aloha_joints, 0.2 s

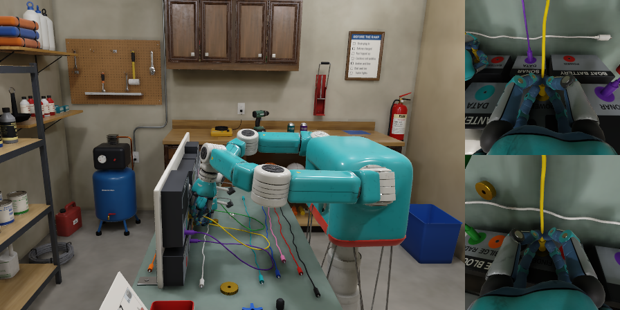R joints 92 25 -91 75 81 -78 25, 551 -84 48, 24 -18 -95, 70 71 4, 11, tips 0 -10 122, 9 0 121, 0 14 123, -15 0 123. L joints 90 35 -70 82 81 -88 20, 552 93 159, 24 0 -97, -69 70 -17, 10, tips 0 8 121, 9 0 122, 0 -15 123, -14 0 124. Torso joints 445. Base. Camera 488 1165 626, -4 -97 -24, -100 4 2
[1.575, 0.616, -1.223, 1.426, 1.421, -1.529, 0.346, 0.08, 0.000, 0.008, 0.121, 0.009, 0.000, 0.122, 0.000, -0.015, 0.123, -0.014, 0.000, 0.124, 1.611, 0.438, -1.593, 1.301, 1.406, -1.364, 0.441, 0.09, 0.000, -0.010, 0.122, 0.009, 0.000, 0.121, 0.000, 0.014, 0.123, -0.015, 0.000, 0.123, 0.445, 0.000, 0.000, 0.000]

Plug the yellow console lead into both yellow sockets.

[1.576, 0.617, -1.222, 1.430, 1.420, -1.530, 0.348, 0.23, 0.000, 0.023, 0.123, 0.024, 0.000, 0.123, 0.000, -0.023, 0.123, -0.023, 0.000, 0.123, 1.612, 0.439, -1.592, 1.302, 1.404, -1.362, 0.442, 0.24, 0.000, -0.023, 0.123, 0.024, 0.000, 0.123, 0.000, 0.023, 0.123, -0.023, 0.000, 0.123, 0.445, 0.000, 0.000, -0.001]
